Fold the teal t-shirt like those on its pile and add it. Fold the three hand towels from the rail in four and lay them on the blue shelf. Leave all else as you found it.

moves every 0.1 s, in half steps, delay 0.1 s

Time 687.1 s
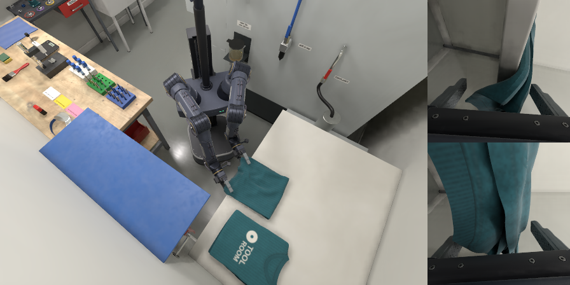C566 R521805307549516414514402490110e482722382 L550806349541515410514402490110e528720394

L502498500
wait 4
L497498503
hold
hold
hold
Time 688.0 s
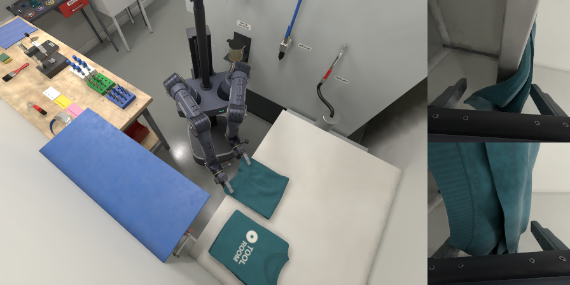C566 R521805306549516414514402490110e482722382 L550806348541515410515402490110e528719394

R500494502500500500494 L498498500500500500495
R501492504500500500489 L499494502500500500491
R499488504 L499490502
R497484507500500500481 L499488504500500500485
R498482509 L499486504e495490503
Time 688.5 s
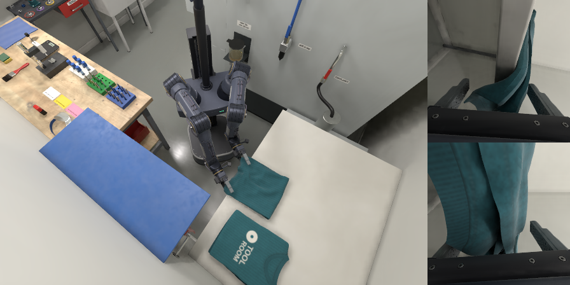C566 R521804306549516414514402490100e482721382 L550805349541515410515402490094e528718394

R498484511500500500488 L497486507500500500491e495488503
R497486513 L496484509e495488503
R495486514500500500490 L494484512500500500490
R492488518 L491486514
R492488518498500500490 L490488517500500498489
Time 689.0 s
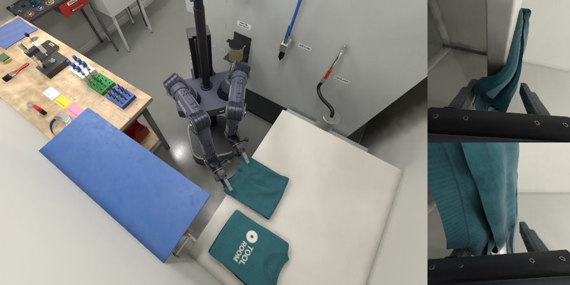C566 R521800309549516414514402489071e482717383 L549802350541516410515402490073e527715395

R493488516 L491486514
R494492512500500500492 L494488512500500500491
R496492509 L497488507
R497494507 L497488503498500500496
R499492504 L499490502
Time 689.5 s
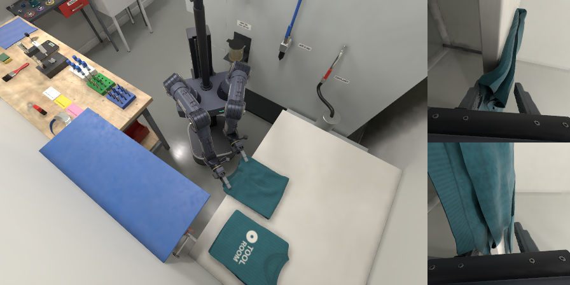C566 R519798312549516414514402490052e482714383 L547799353541515410514402490049e526713395

R499494504 L499492502500500500500
hold
R499498502500500500497 L499496502
L500496502
hold
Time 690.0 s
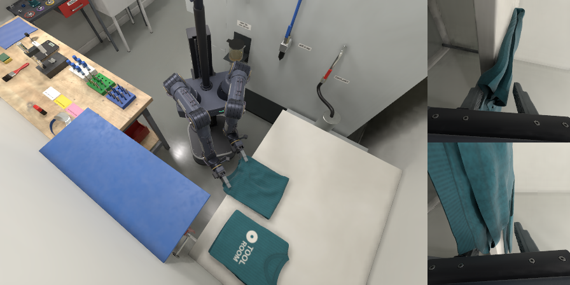C566 R519797313549516414514402490051e482713383 L547798353541515410514402490049e526711396

hold
hold
R500498502
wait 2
R500494502500500500488 L499496502500500500488
R499490502500500500478 L499492502500500500478
R499488502 L498488500
R500488502500500500474 L500488500500500500474
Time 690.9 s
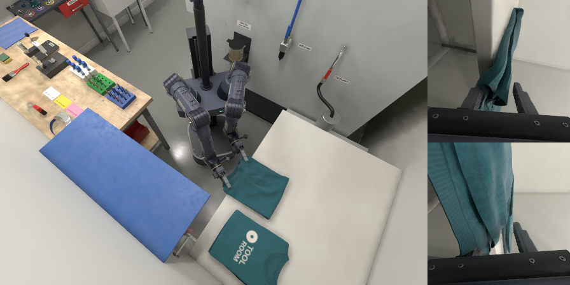C566 R519796313549516414514402490050e482712384 L547796353541515410514402490047e526710396

R502490500 L500490500
R502490500498500500485 L502492500500500500495
R503492497 L502492500
R505494495500500498495 L503494497500500500496
R507496494 L505498495
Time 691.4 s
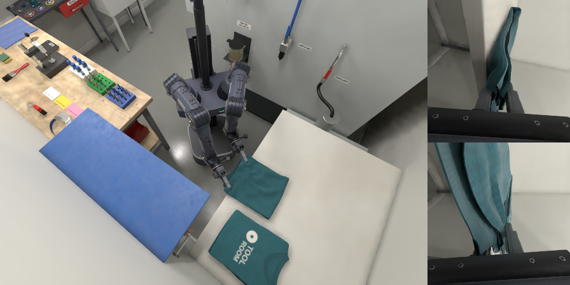C566 R520795312549516414515402490017e482710384 L547794352541515410514402490018e526708396

R507498494500500500491 L504500493500500500491
R505500497500500500491 L503500495
R503500497 L501500498498500500495
R502500500 L500500500498500500495
R500500500
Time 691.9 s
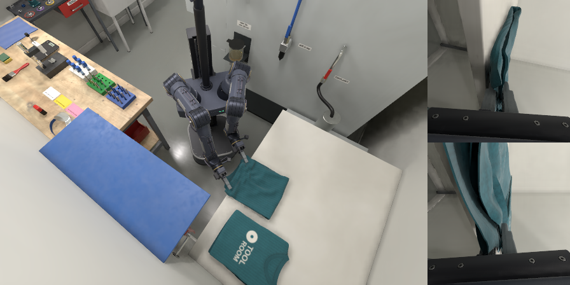C566 R521795310549516414514401490009e482711384 L548795351541515410515402490009e527708396

R500502502 L500500502
L500502502
hold
hold
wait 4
R499494502500500502500 L498492500502500500500
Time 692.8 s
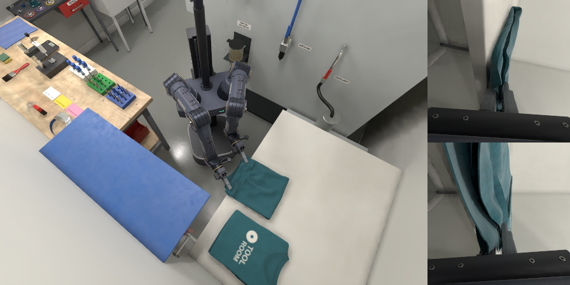C566 R521795310549516414514401490009e482712384 L548795351541515410515402490009e527709396

R499486502 L499484502
R499472502503502505500 L499472502503500503500
R500462502504502507500 L500462502504500507500
R501450504506500509500 L501450504506500509500e514432524
R499442504507500511500 L499442506509502510500
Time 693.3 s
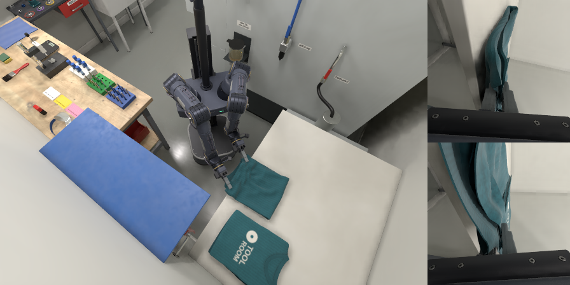C566 R521790311547520414518402487009e482706386 L548789351540519410518402488009e529702398

R499432506509500510500 L497434507509500510500
R498432509509500512500 L497432507509500512500
R498430509509500514500 L498430509509500514500
R498432511509500514500 L498430511509500514500
R498432511509500514500 L498432511509500514500
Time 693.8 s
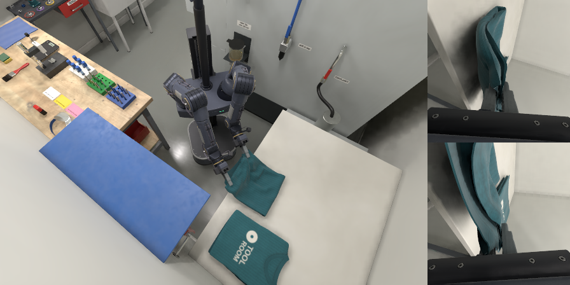C566 R521773312545531416528406480009e479687394 L548773352537530412528406480009e535680409

R499432513511500514500 L498432511509500514500
R499436513511500514500 L499438513509500514500
R499436513509500514500 L497436515511500514500
R498438517510500516500 L498440519512500516500
R499440523512500516500 L499440521512500516500
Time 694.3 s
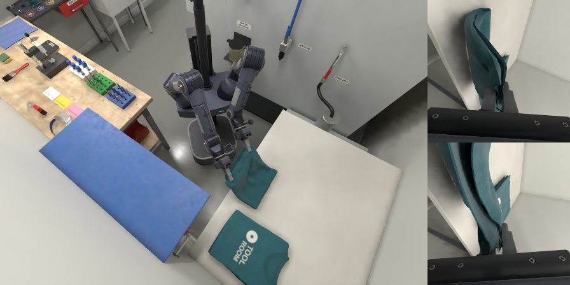C566 R521757315540544420540413472009e476671406 L547757355533542415539412472009e545661429

R500440527512500516500 L500440527510500516500
R501444531512500516500 L501442531512500516500
R502442534510500516500 L502442536512498516500
R503444538510500516500 L501444541512498516500
R502446545512500516500 L500446545512498516500
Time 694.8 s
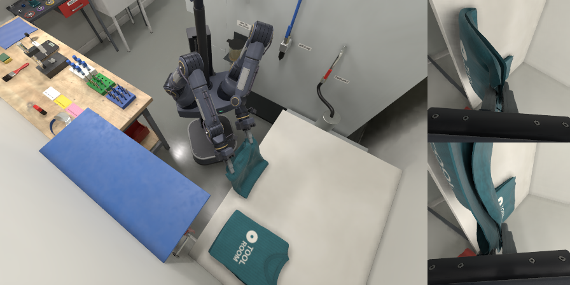C566 R521742322533557425552422464009e476661422 L548742363527555420551422464008e554651453

R503446547512500516500 L503446547512500518500
R504448551512498518500 L504448551512500518500
R504448554512498518500e511488563 L503448555512498518500
R504452554512500518500e512492559 L501454557512498516500
R506456552510500516500 L501458555512500516500
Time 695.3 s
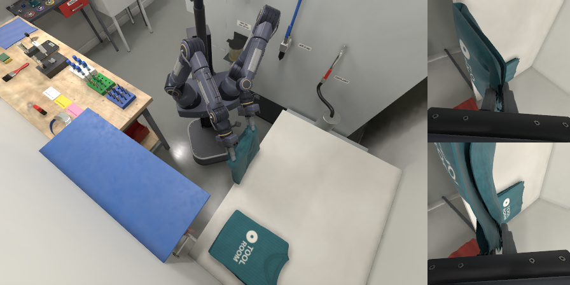C566 R522729335525569432563435457009e478656438 L549729375518566427563435457008e565650478

R504460551510500516500 L502460553512500516500
R503464549509500514500 L501464549511500514500
R501470541509498512500 L500472543509498512500
R501478533506498509500 L498480535506498509500
R499486523506500507500 L498484525506500507500
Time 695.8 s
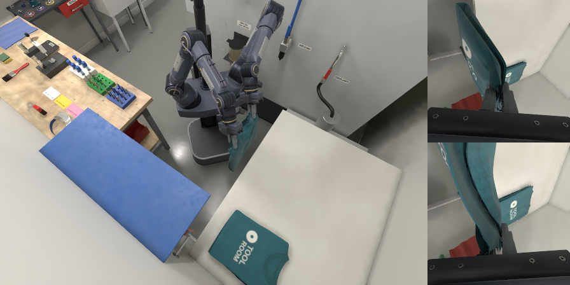C566 R524720346516577438570447453009e478655449 L550720387510573433570447452008e573655495

R500490516 L500488516
R498494509
L497498503
R496498501500500502500
hold
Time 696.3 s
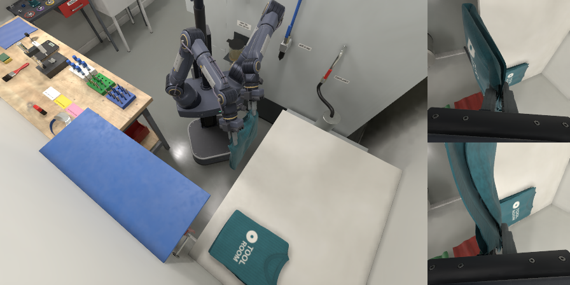C566 R524719349514579440571450451009e477654451 L550718390508575434571449451008e575657499

hold
hold
hold
R497498503
R495498503
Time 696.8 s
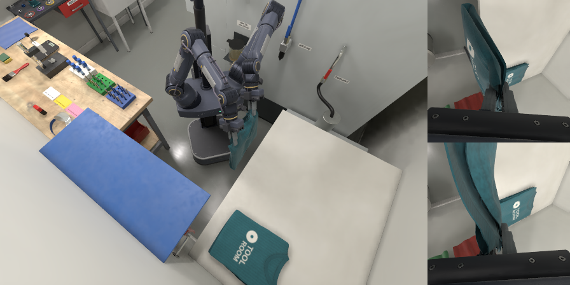C566 R524719349513579440572450451009e478655451 L550718390508575434571449451008e575657498

hold
hold
hold
hold
hold
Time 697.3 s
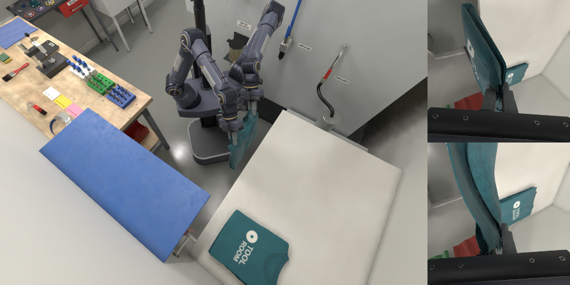C566 R523719349513579440572450451009e477654451 L550718390508575434571449451008e575657498

hold
B500500499
B506500499
B515500499
B525501500
B534501499
B543501499
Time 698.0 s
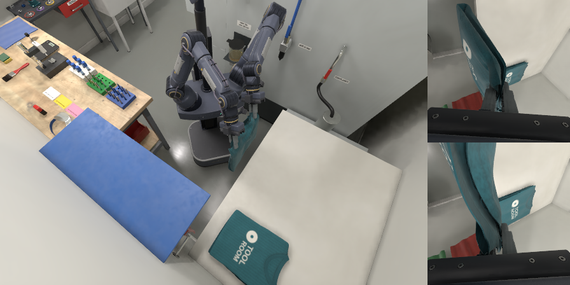C566 R525718343513579440572450451009e479654446 L551718384508575434571449451008e577657493

B552501499
B559502499
B564502498
B568502498
B570502499
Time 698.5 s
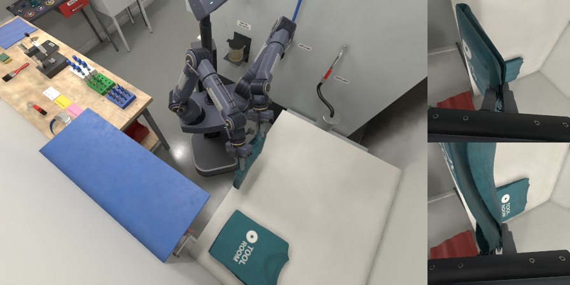C566 R531719314513579440572450451009e485654419 L557718355508575434571449451008e583657466

B574502499
B575501498
B574501498
B571502498
B567502498
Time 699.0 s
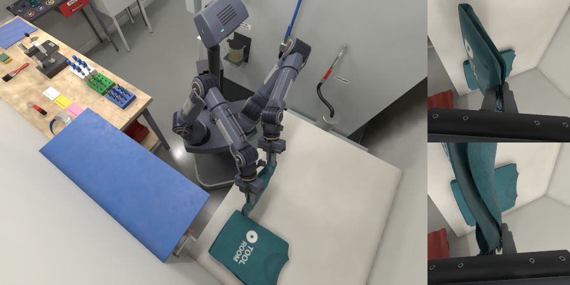C566 R539719277513579440571451450009e493654383 L565718318507575434571449450008e592657430

B562502499
L495496505 B556501499
B547501499
B541501499
B532501499
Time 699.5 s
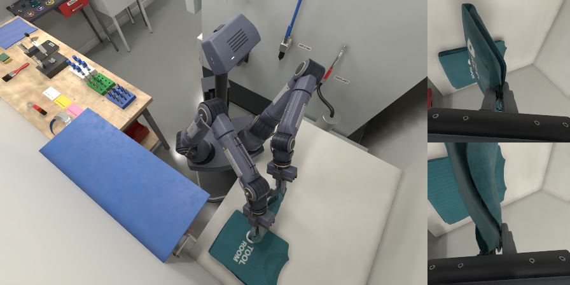C566 R544718249512579440571450450009e500654354 L571718290507575434570449450008e599657400

B521500499
B512500500
hold
hold
hold
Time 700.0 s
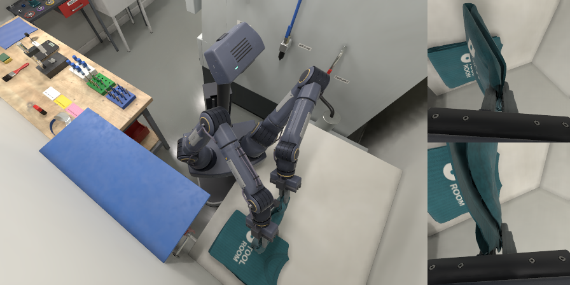C566 R546718242512579440571450450009e502654344 L573718282507575434570449450008e601657390

hold
hold
hold
hold
hold
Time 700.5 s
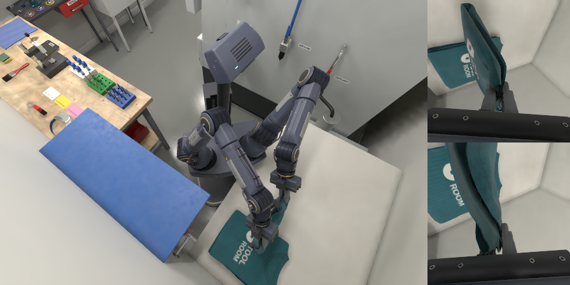C566 R546719241512579440571450450009e502654344 L573718282507575434570449450008e601657390

hold
hold
hold
hold
hold
hold
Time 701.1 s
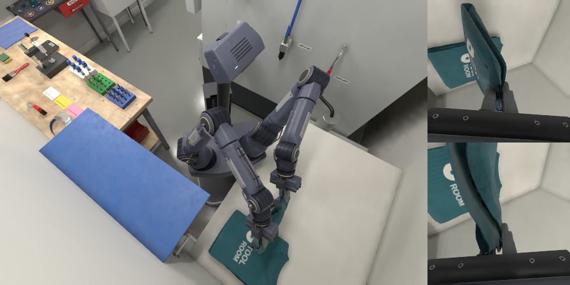C566 R546719242512579440571450450009e502654344 L573718282507575434570449450008e601657390

hold
R492498502500498500500 L492500502500498502500
R488498501 L488500501501496504500
R477498497503498503500 L477500499503498505500
R469500497504500507500 L469500497506500507500
R460500495506500509500 L459500493506500507500
R452500495506500509500 L451500493506500509500
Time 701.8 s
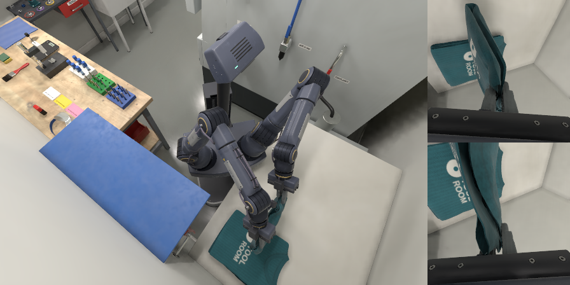C566 R542719241511580441573453450009e500654343 L569719281505576436573453450008e600656387

R443500493507500511500 L445500492507500511500
R441500493509500512500 L441500493509500512500
R439500494509502512500e487496487 L439500494509502514500
R439500492509502512500e489498488 L439500492508502515500
R439502492509500512500e489498486 L440502491507502513500
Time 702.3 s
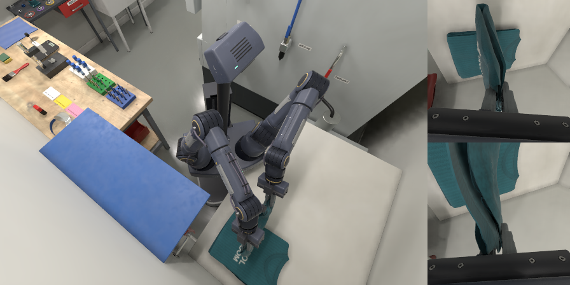C566 R529719239503585447577464447009e495652339 L556719279498581441577464447008e595653379

R437502492509500512500 L439502492509500512500
R437502492509502512500 L439500492509500512500
R439500492507502513500 L439502492509500512500
R439500492507500513500 L439502492509502514500
R441500493509500512500 L440500491508502515500
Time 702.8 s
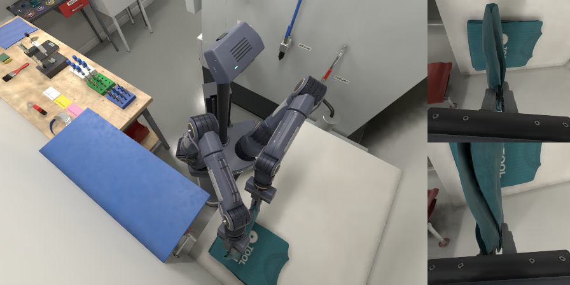C566 R513720236493588453579477444009e492651336 L541720276489584448580476445008e589650369

R443502493509502512500 L445500492507502513500
R447502494507502513500e501504485 L447500494507500511500
R452500495507500511500e501504487 L454500494507500511500
R458500497506500509500 L458500495506500509500
R464500496506500507500 L466500496506502507500
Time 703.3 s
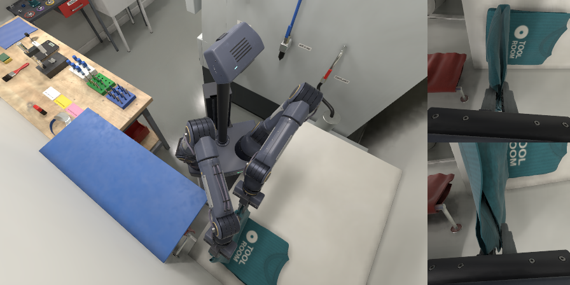C566 R499721234484590460581489442009e490652332 L527721273479586454581489443008e583649362

R471500499504500507500 L473502498504502507500
R479498499 L482500500
R488498501 L488500503501500504500
R494498501500502502500 L492498502
hold
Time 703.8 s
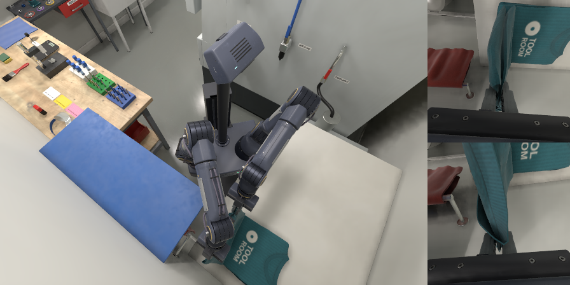C566 R493721232480590462582494442009e488652330 L521721272475586456581494442008e581648358

R500498502500500500500
hold
hold
hold
hold
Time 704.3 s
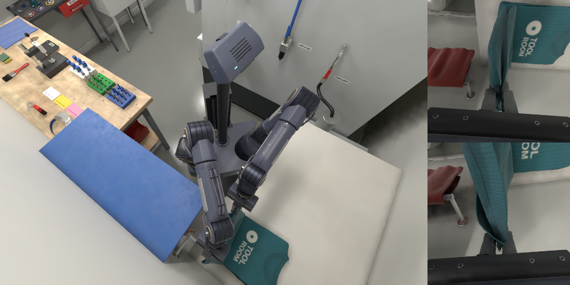C566 R493721232479590463581495442009e489652330 L520721272474586456581495442008e581648358

R500498502 L500498502
R502498501 L503498503
hold
hold
R500498502
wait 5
R499494502 L499496502
R499490502 L499492502
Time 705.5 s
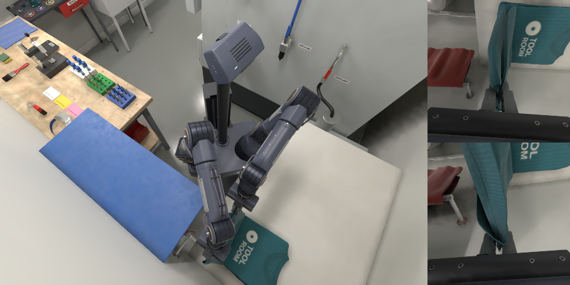C566 R493721232479590463581495442009e489652329 L521721272474586456581495442008e581649358

R499486502 L499486502
R499484502 L500484502
R500484502 L500482502
R500484502 L499482502
R499482504 L499482502
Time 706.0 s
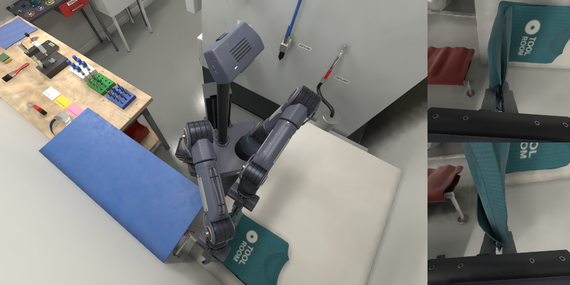C566 R493718232479590462581495442009e488652330 L521718272474586456581495442008e582649359

R499482504 L499484502
R499486502 L499486502
R500490502 L499490502
L500494502
hold
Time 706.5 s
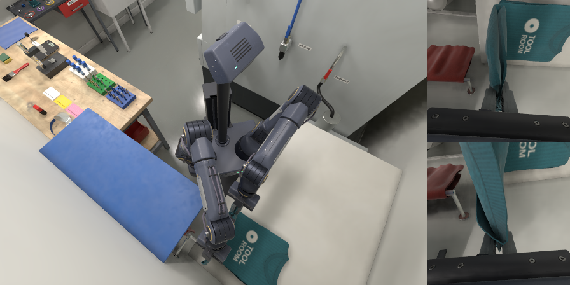C566 R493715232479590462581495442009e487651330 L521715272474586456581495442008e582649359

hold
L499498502
hold
hold
hold
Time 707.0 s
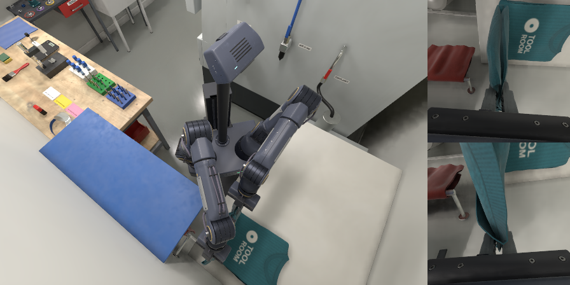C566 R493714232479590462581495442009e487651330 L521714272474586456581495442008e582649359

hold
hold
hold
hold
hold
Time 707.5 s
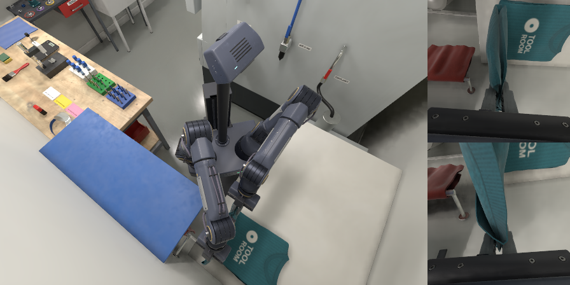C566 R493714232479590463581495442009e487651330 L521714272474586456581495442008e582649359

hold
hold
hold
R500500502 L499500502
R500504502 L500504502
R500510500 L502510501
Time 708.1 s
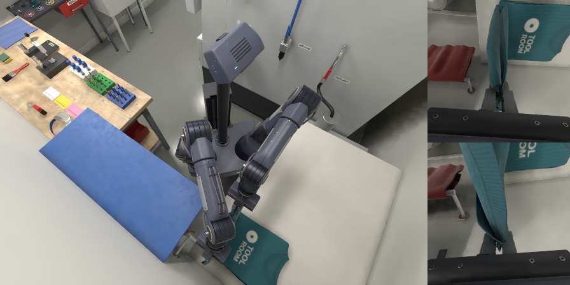C566 R493714232479590462581495442009e487651330 L521715272474586456581495442008e582649359

R502516500 L504516501500500498500
R504520499500500498500 L504522499
R507524496e513504495 L505524497500500498500
R511524493498500499500e517506492 L511524493500500498500
R516524490498500499500e518508490 L517526492498500499500
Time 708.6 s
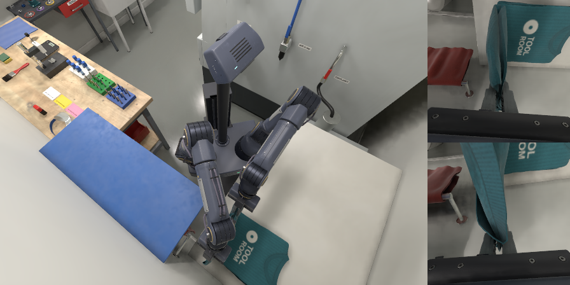C566 R494719231480591462581494442009e489652329 L522719271476586456581494442008e581648358

R524524486497500497500e519512485 L524526486498500499500
R531524483497500497500e524514480 L531524483497500497500
R534524480497500497500e526516478 L534524478
R536524477e527518475 L536524477497500497500
R536526477497500497500e527520473 L536528477e510506481
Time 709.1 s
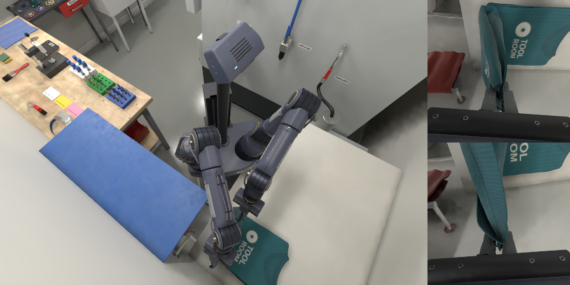C566 R501726227482590461581491442009e494655325 L528726267478586455581491442008e581649356

R534530478e525520476 L534530480498500499500e515508478
R534532480497500497500e525522476 L534532480498500499500e516510474
R532530480e523522476 L532530480497500497500e515508476
R532530480497498497500e523522476 L532530480e514510474
R530532479 L530532481500500498500e514510472
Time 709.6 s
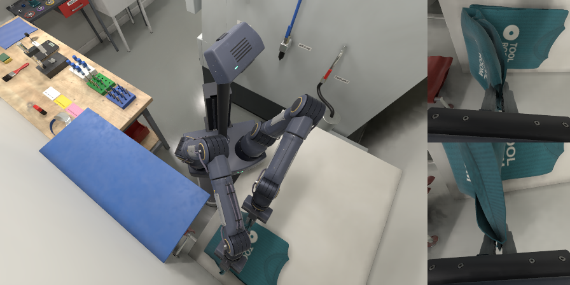C566 R510734221484590459581488442009e501660319 L538734261480586453581487442008e585651350

R530534481499500496500 L530534481498500499500e510510473
R532534480 L530534479497500497500e512512473
R530532481497500497500 L532534480e514514472
R530534481 L530532481e512514473
R530534481498500499500 L530534481498500499500e508512473
